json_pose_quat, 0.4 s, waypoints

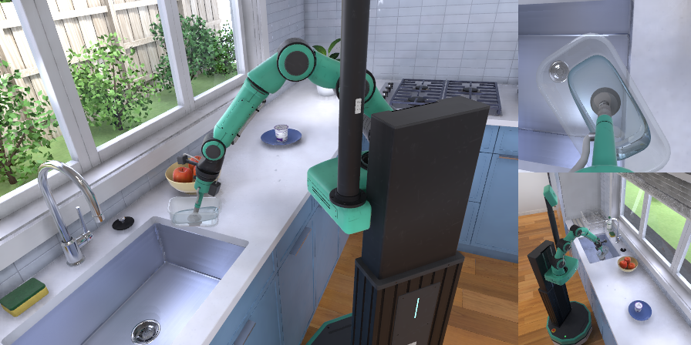R 237 541 971, 13 36 -92, 79 -60 -13, 0. Camera -718 571 1632, 85 -23 -48, -31 -95 -9
{"arm": {"position": [0.237, 0.541, 0.971], "rotation": [0.139, -0.884, -0.425, -0.138], "gripper": 0.000}}

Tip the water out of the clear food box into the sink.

{"arm": {"position": [0.202, 0.619, 0.969], "rotation": [0.185, -0.852, -0.461, -0.164]}}
